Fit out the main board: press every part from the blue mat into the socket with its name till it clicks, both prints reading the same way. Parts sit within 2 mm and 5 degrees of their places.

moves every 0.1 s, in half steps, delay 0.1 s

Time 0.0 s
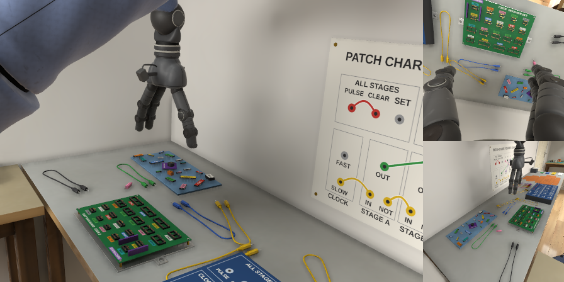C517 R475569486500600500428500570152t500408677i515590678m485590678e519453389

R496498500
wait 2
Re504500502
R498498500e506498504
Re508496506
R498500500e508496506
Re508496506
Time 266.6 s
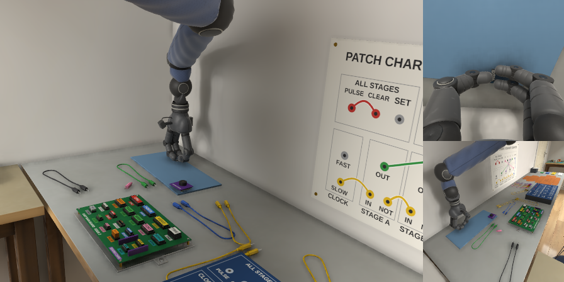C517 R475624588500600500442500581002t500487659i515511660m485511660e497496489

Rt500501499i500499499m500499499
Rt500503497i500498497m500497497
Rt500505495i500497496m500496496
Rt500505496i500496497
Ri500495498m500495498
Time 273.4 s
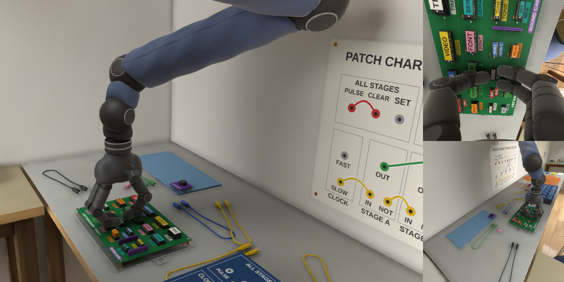C517 R450620467500600501419500441012t500482658i515516660m485516660e544490440

hold
hold
R498492498
R500484500e506486494
R508478514e508480492
R515478535500498500500t500496500i500504500m500504500e508478492
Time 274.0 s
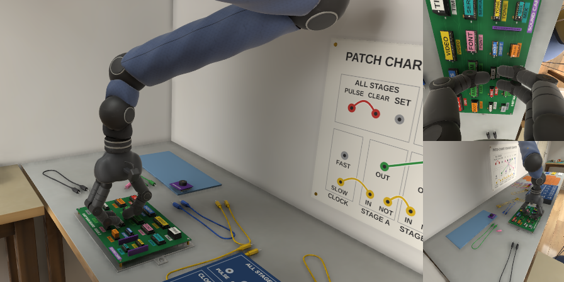C517 R450619467500600501419501441012t500482658i515516660m485517660e544488440

R530478561t500492500i500508500m500508500e508474492
R543478588500498500500e506470496
R551482602500498500500
R554486604500496500500
R554492604
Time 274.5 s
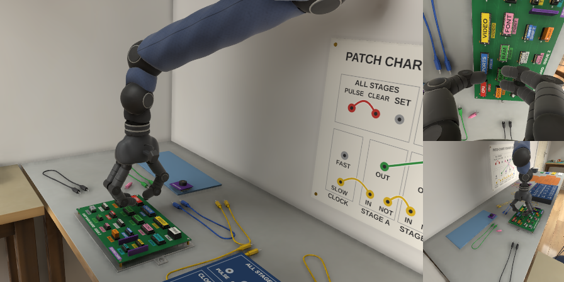C517 R459614486500600500420500440027t500475658i515524660m485524660e545481440

R552498606502498498500e487490524
R552506606502498498500e481492533
R552510606502496498500
R553516600
R547518594502498498500
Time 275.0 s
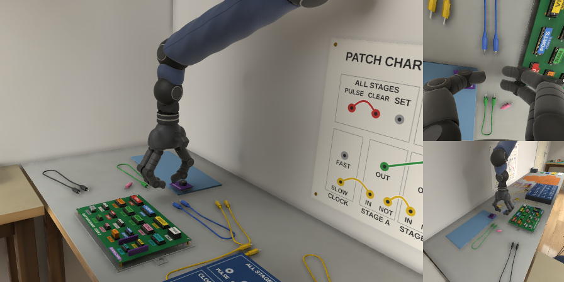C517 R474615515500600500422500438028t500474658i515524660m485524660e542479447

R536516571502498498500
R522512547e483506523
R509510520
R500508504
hold
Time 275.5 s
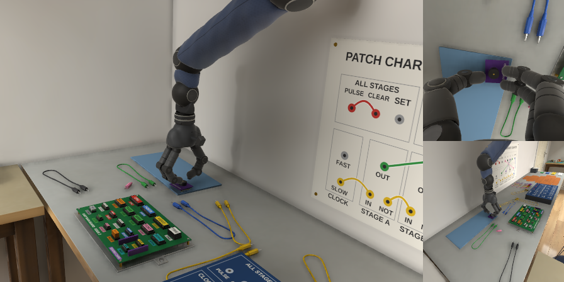C517 R483620532500600500423500436028t500474658i515524660m485524660e537481454

hold
hold
hold
R498498498500498500500
R498502498
R498504498
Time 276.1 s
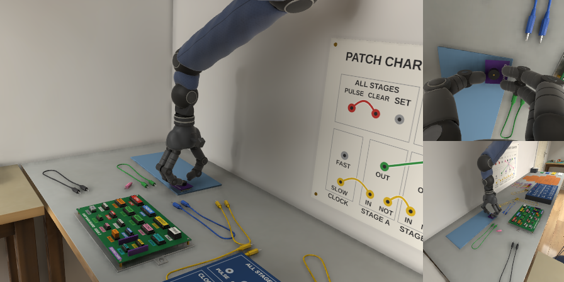C517 R483621532500600500423500436028t500474658i515524660m485524660e537481454

R498504500
R498504500
R498502498
R498500496
Rt500505500i500496500m500496500
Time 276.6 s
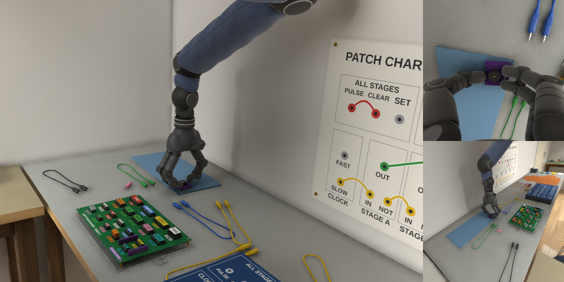C517 R483623532500600500423500436028t500474658i515524660m485524660e536482454

Rt500506500i500495500m500495500
hold
Rt500503500i500495500m500495500
Rt500502500i500495500m500495500
Rt500502500i500495500m500495500
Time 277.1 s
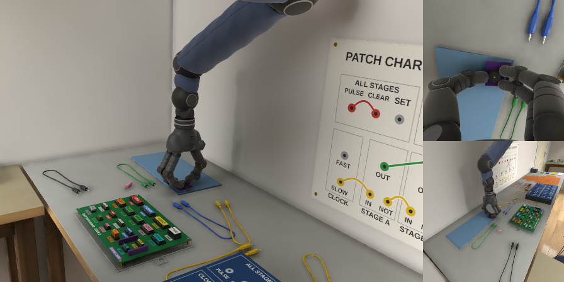C517 R483623532500600500423500436017t500480658i515519660m485519660e536483454

Rt500499500i500495500m500495500
Ri500499500m500499500
R498498500t500503498i500498498m500498498
Rt500507497i500497498m500497498
Ri500496497m500496497
Rt500507497i500494497m500494497
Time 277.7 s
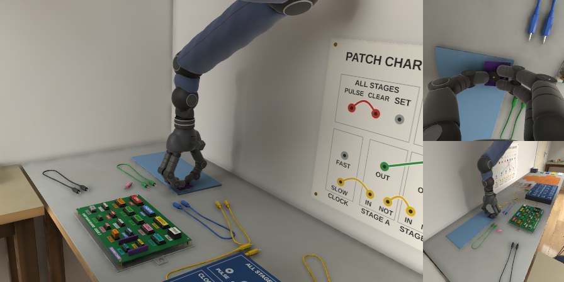C517 R483623532500600500423500436013t500480658i515516660m485516660e536483454

hold
hold
R498486498t500509496i500492496m500492496
R496476496t500510495i500491496m500491496
R493470480
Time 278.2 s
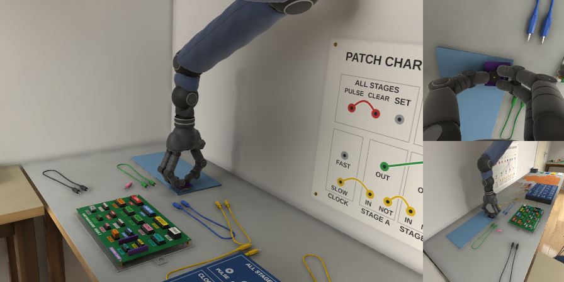C517 R483621532500600500423500436012t500481658i515516660m485516660e537482454

R487470460500502500500m500490495
R481470425e529488457
R476472397500502500500e538488441
R472476381e540492433
R470480375498502502500e536494435
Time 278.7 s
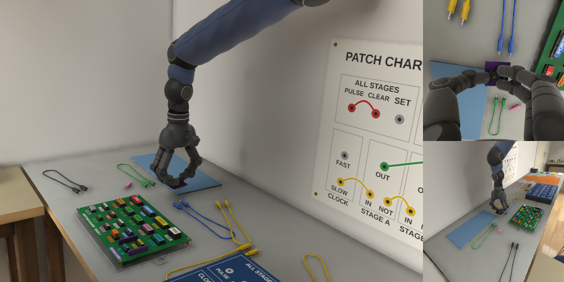C517 R479614514501600501422501437012t500481658i515516660m485516660e543478444

R468484375498504502500
R468486375
R470490377498502500500e526506439
R470496375498502500500e524506441
R468500373498502500500e522512441
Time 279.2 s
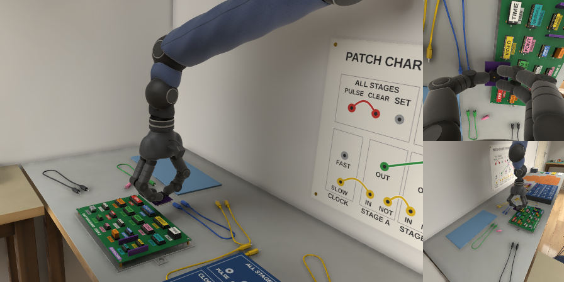C517 R472611481500600501421501439012t500481658i515516660m485516660e552478427

R468504373498504500500e522514441
R470508379e520514445
R474514387498502502500e514516446
R479516415
R486514443
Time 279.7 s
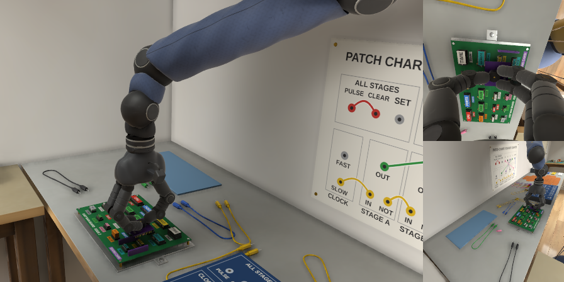C517 R465614449500600501419500441012t500481658i515516660m485516660e557482414

R491508474
R494502492
hold
hold
R498500500
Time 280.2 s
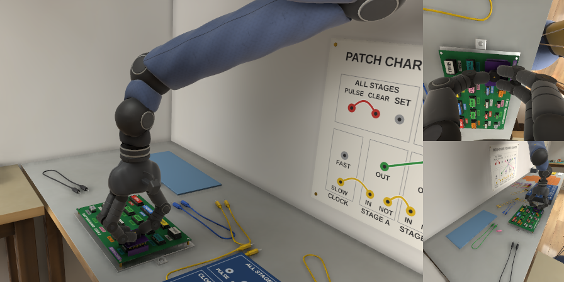C517 R464616444499600500419500441012t500481658i515516660m485516660e557484411

R498502500
R498506498
R498510498t500509496i500490494
R498512500
R498512498500500498500
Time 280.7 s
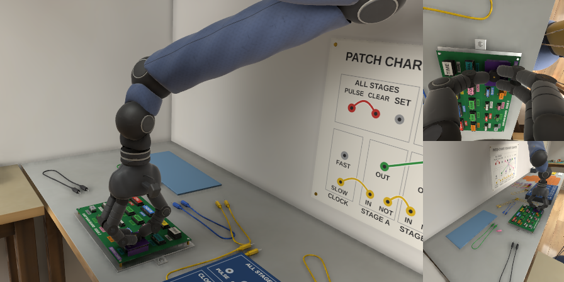C517 R464618444499600500419500441012t500481658i515515660m485516660e557485411

R498518498
R500526498t500511495i500491496m500491496
R500530500
R500532500
R500532498
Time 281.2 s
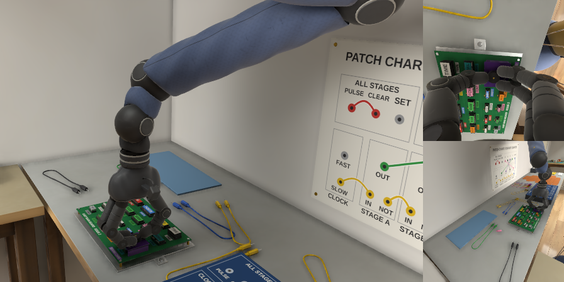C517 R464619444500600501419500441013t500480656i515516657m485516658e557486411

R500528498
R500520498
R500508498t500509498i500493499m500493499
R500498498t500503500i500497500m500497500
R498492498t500498499i500500499m500500499
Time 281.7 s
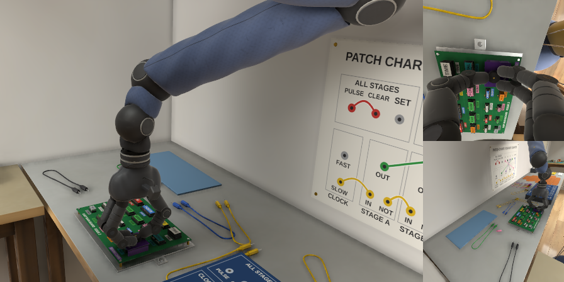C517 R464619444500600500419500441013t500481657i515516658m485516658e557486411

R498492498t500496499i500501498m500501498
Rt500495500i500503498m500503498
R496494498t500497500
Ri500504500m500504500
Rt500499501i500504502m500504502
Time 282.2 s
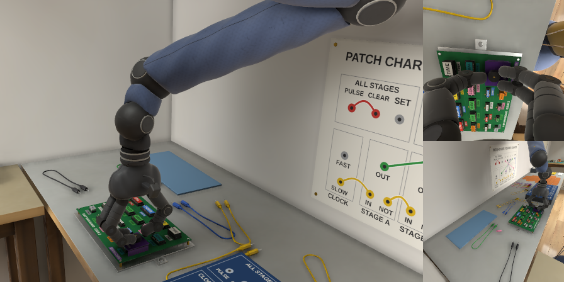C517 R464618444500600501419500441021t500476656i515519657m485519657e557486411

Rt500498502i500504502m500504502
R498490498i500503502m500503502e504490492
R498476498e506484488
R494454502t500493501i500509501m500508501e508474490
R492432508t500489502i500512502m500512502
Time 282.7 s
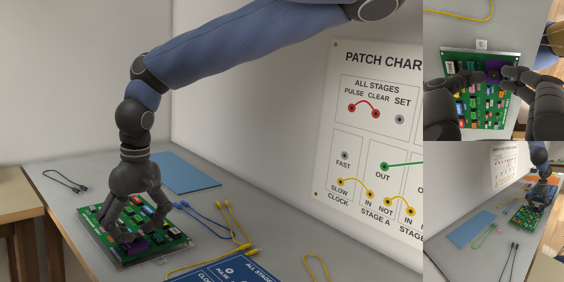C517 R464614444500600501419500441027t500474658i515523659m485524659e557484411

R487418516i500511502
R479416521
R475422527
R477434529e493460534
R479448525
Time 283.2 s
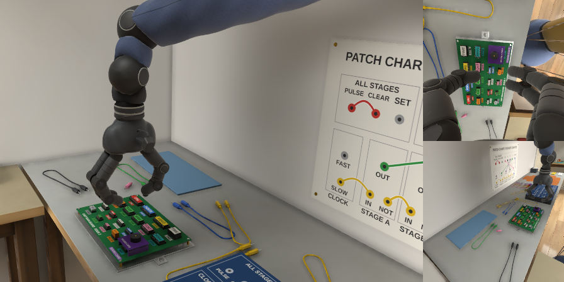C517 R460594449500600501419501441050t500463660i515535661m485535661e556475416

R483466519
R490480510
R496492502
hold
R496498498
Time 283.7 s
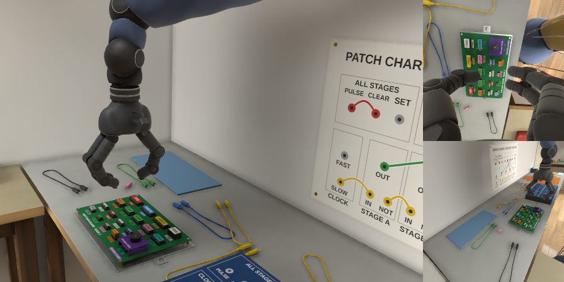C517 R458588453500600501419501441050t500463660i515535661m485535661e554470422

hold
hold
hold
hold
hold
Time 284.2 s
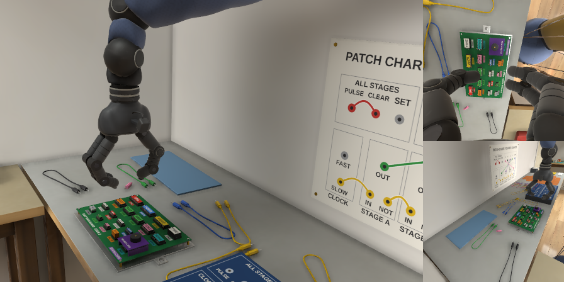C517 R458588453500600501419501441050t500463660i515535661m485535661e554470423

hold
hold
hold
hold
hold
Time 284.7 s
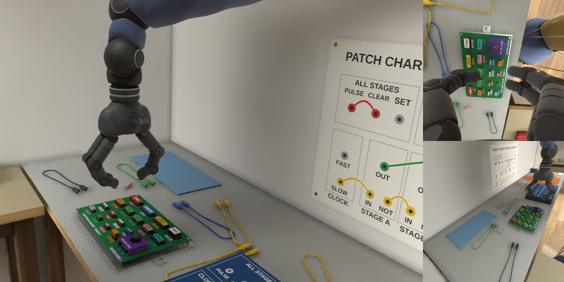C517 R458588453500600501419501441050t500463660i515535661m485535661e554470422

done
